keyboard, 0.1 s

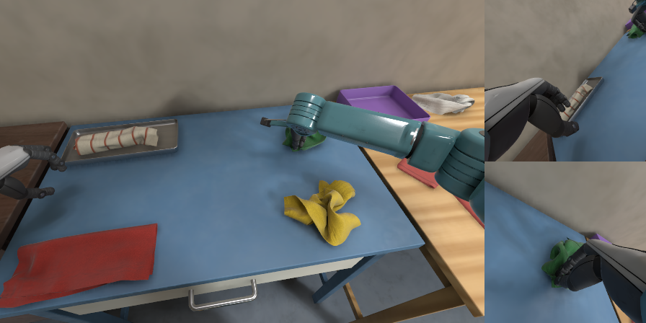R 164 473 490, 2 100 5, 41 -5 91, 0, tips 16 36 125, 22 47 125, 3 48 126. L -382 365 276, 8 91 41, -18 42 -89, 33, tips 15 -22 125, 21 -70 125, 4 -71 125. Base. Head -9 49. Camera 1269, 0 75 66, 100 0 0

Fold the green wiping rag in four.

R> r2 L> r1 x1 thumb 0 -1 -1
